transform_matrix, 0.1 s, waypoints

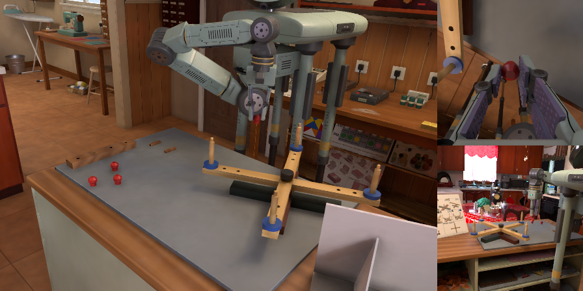R 389 170 200, 1 -1 -100, 59 -80 1, 23. Base. Camera 1207 828 556, -64 -65 -41, -72 69 4
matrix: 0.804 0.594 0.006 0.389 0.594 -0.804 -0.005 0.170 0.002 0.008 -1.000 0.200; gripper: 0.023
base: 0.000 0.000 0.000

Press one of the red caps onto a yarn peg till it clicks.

matrix: 0.807 0.591 0.003 0.369 0.591 -0.807 -0.005 0.188 0.000 0.006 -1.000 0.206; gripper: 0.000
